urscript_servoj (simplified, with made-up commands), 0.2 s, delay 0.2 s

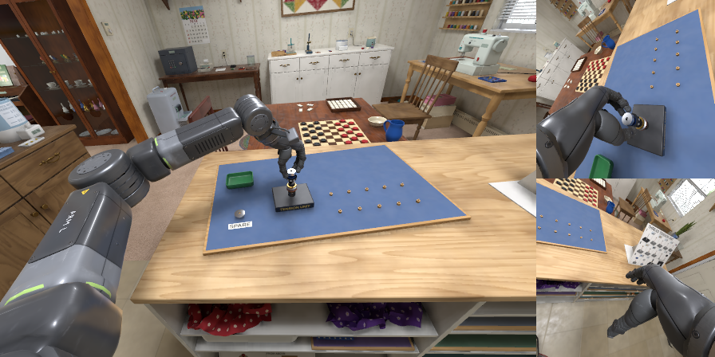R joints 9 130 28 120 111 -62 47, 428 -264 300, 0 0 -100, 100 0 0, 96, tips 15 -12 123, 21 106 124, 4 106 125, -13 107 122, -28 104 102. L joints 101 54 -81 89 79 -66 19, 621 287 130, -1 1 -100, -96 30 1, 29, tips 15 -25 125, 23 -69 125, 6 -69 125, -10 -42 59, -22 -40 53. Torso joints 190. Base. Head 31 29. Camera 160 53 491, 66 46 -60, 52 -85 -8
right: servoj([0.1544, 2.2610, 0.4920, 2.0898, 1.9435, -1.0839, 0.8128])
right: rq_move(0)
right: set_thumb([0.015, -0.012, 0.123])
right: set_index([0.021, 0.106, 0.124])
right: set_middle([0.004, 0.106, 0.125])
right: set_ring([-0.013, 0.107, 0.122])
right: set_little([-0.028, 0.104, 0.102])
left: servoj([1.7605, 0.9496, -1.4147, 1.5540, 1.3751, -1.1493, 0.3279])
left: rq_move(178)
left: set_thumb([0.015, -0.025, 0.125])
left: set_index([0.023, -0.069, 0.125])
left: set_middle([0.006, -0.069, 0.125])
left: set_ring([-0.010, -0.042, 0.059])
left: set_little([-0.022, -0.040, 0.053])
set_torso([0.190])
set_base([0.000, 0.000, 0.0000])
set_head([0.5497, 0.4999])

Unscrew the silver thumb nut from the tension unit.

left: servoj([1.6782, 0.8250, -1.2515, 1.1542, 1.8685, -1.3482, -0.7917])
left: rq_move(201)
left: set_thumb([0.015, -0.030, 0.124])
left: set_index([0.023, -0.065, 0.125])
left: set_middle([0.006, -0.064, 0.125])
left: set_ring([-0.010, -0.040, 0.066])
left: set_little([-0.022, -0.039, 0.060])
set_base([0.000, 0.000, -0.0001])
